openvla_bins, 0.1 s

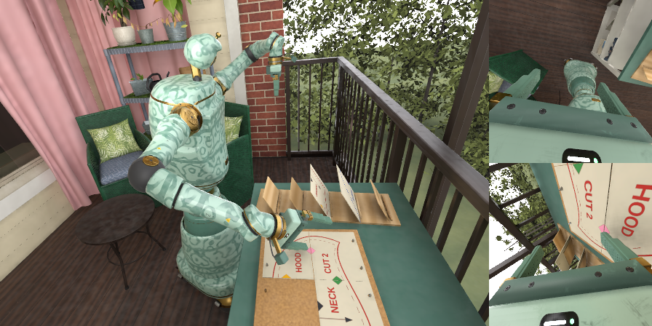R 201 203 756, 88 24 40, -43 75 49, 110. L 157 -356 1286, 10 87 49, -14 50 -86, 110. Base. Camera 654, -10 -87 -49

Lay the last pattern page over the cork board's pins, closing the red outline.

127 116 125 130 127 129 254 128 128 128 128 128 128 255 128 128 128
